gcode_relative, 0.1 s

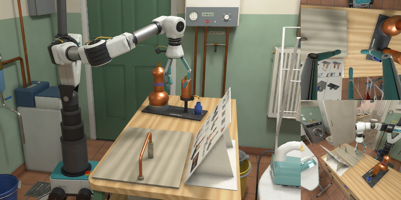R 632 -306 1066, 1 9 -100, 62 78 7, 76, tips 0 -44 200, 38 22 199, -38 22 199. Base. Camera 624 -1845 1522, -7 94 -33, 100 7 -1

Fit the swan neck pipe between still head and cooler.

G91 G1 X-6.5 Y-22.3 Z-3.8 A0.3 B-0.1 C-3.2 S75.4
